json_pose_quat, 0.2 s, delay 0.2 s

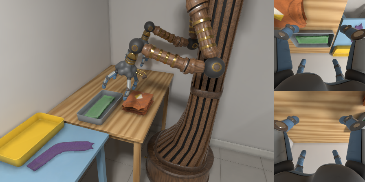R 465 -115 1040, 34 0 -94, 67 70 24, 174, tips 0 -97 179, 97 0 179, 0 97 179, -97 0 179. L 387 424 1038, 37 -1 -93, -65 71 -27, 175, tips 0 98 179, 97 0 179, 0 -97 179, -97 0 179. Base. Camera -57 1404 1580, 28 -84 -47, -94 -33 2
{"right": {"position": [0.465, -0.115, 1.040], "rotation": [0.160, 0.379, 0.909, 0.067], "gripper": 0.174, "thumb": [0.000, -0.097, 0.179], "index": [0.097, 0.000, 0.179], "middle": [0.000, 0.097, 0.179], "ring": [-0.097, 0.000, 0.179]}, "left": {"position": [0.387, 0.424, 1.038], "rotation": [0.174, -0.373, 0.908, -0.075], "gripper": 0.175, "thumb": [0.000, 0.098, 0.179], "index": [0.097, 0.000, 0.179], "middle": [0.000, -0.097, 0.179], "ring": [-0.097, 0.000, 0.179]}, "base": [0.000, 0.000, 0.000]}

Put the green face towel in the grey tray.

{"done": true}
